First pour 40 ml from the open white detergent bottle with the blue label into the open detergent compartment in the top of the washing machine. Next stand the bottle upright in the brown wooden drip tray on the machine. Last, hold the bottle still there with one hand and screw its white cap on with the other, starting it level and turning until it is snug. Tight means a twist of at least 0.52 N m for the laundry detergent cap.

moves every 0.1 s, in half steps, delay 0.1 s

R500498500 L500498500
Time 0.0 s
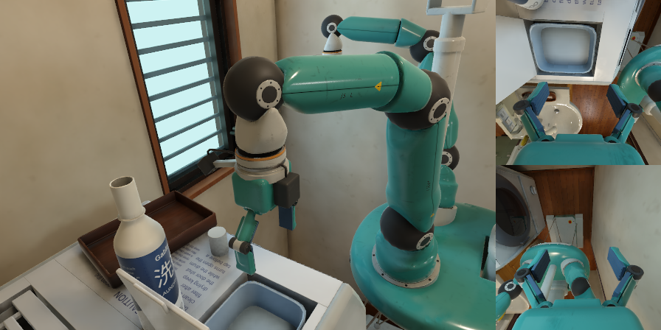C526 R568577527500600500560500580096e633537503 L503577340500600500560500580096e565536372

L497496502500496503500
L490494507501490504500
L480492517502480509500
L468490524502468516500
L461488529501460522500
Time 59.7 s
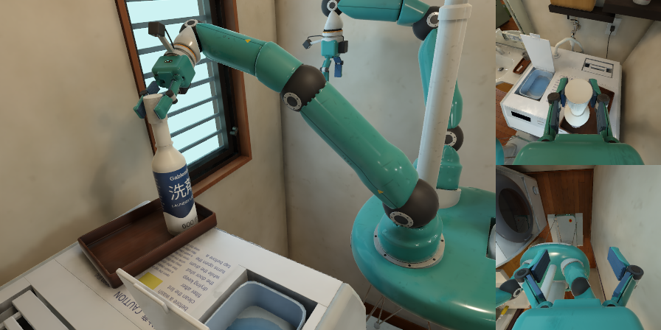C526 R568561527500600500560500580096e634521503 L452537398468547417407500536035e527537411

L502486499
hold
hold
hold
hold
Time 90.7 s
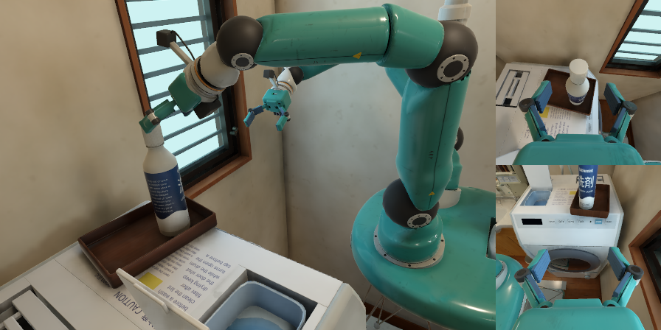C526 R505576469451545425416499555096e602531504 L461540394430556545554500584095e572520371

L536478478
L516490488
hold
hold
hold
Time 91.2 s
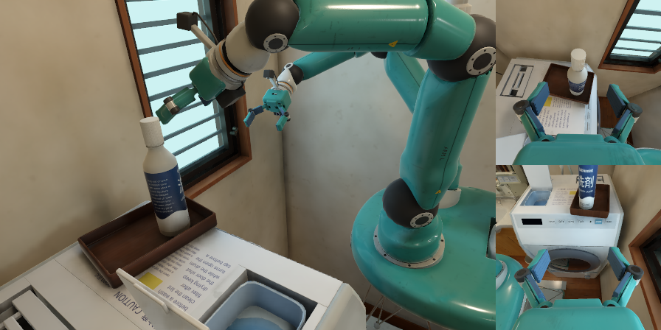C526 R505576469451545425416499555096e602531504 L470536388431556545555500584096e579519372

hold
hold
hold
hold
hold
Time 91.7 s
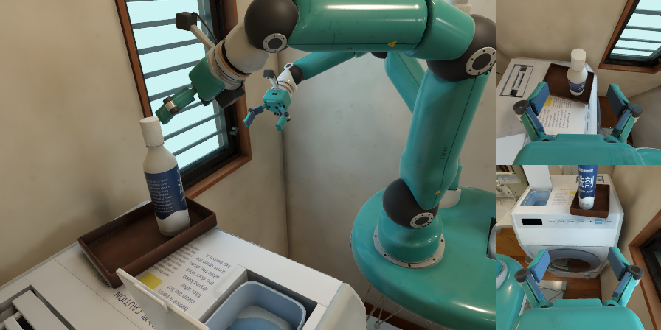C526 R505576469451545425416499555096e602531504 L470536388431556545555500584096e579519372

hold
hold
hold
hold
hold
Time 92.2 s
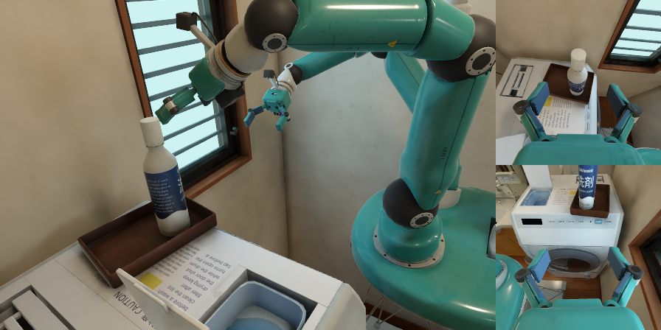C526 R505576469451545425416499555096e602531504 L470536388431556545555500584096e579519372

hold
hold
hold
hold
hold
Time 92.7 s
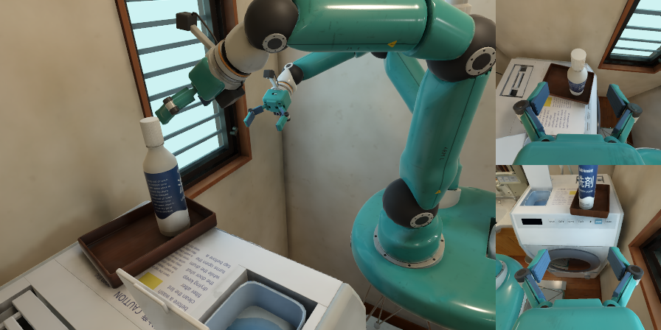C526 R505576469451545425416499555096e602531504 L470536388431556545555500584096e579519372

done
